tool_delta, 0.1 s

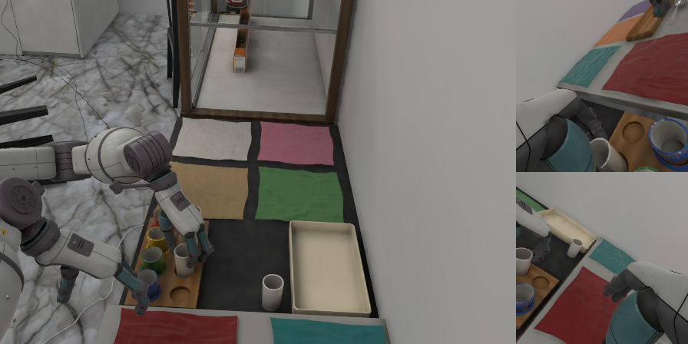R -250 739 612, 0 100 0, 100 0 -3, 119, tips 21 -14 152, 30 130 154, 6 130 155. L -132 848 841, 0 100 -1, -81 1 59, 39, tips 21 -27 153, 30 -86 155, 5 -86 154. Base. Camera 927, 3 58 81, 100 -5 0

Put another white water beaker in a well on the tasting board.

L500500501500500500485t500496500i500503500m500502500
